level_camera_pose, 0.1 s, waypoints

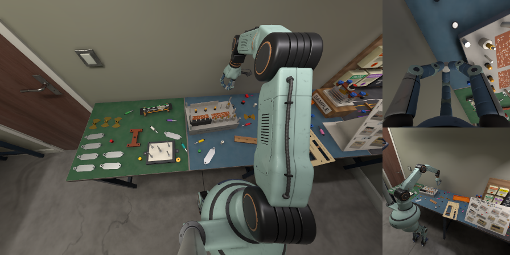R 226 563 622, -1 100 5, -73 3 -68, 11, tips 0 -13 146, 11 6 146, -12 7 146. Base. Head -5 60. Camera 713, 0 87 50, 100 0 0
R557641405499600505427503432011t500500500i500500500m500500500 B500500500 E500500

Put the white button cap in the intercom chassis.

R530637378499600503435502424000t500512494i485491491m515491490 B499500500 E499499
